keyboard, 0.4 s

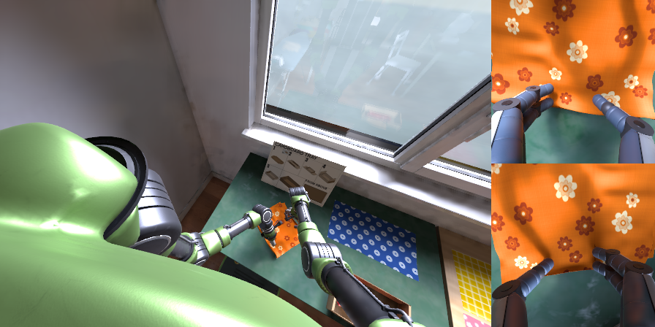R 272 988 265, -9 100 -3, -46 -2 89, 57, tips 0 -38 146, 12 37 147, -12 36 147. L 122 988 186, 7 100 5, 46 2 -89, 58, tips 0 38 146, 12 -37 147, -12 -37 146. Base. Camera 1010, 0 83 56, 100 0 0

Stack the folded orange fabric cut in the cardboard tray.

R> a1 f4 L> f5
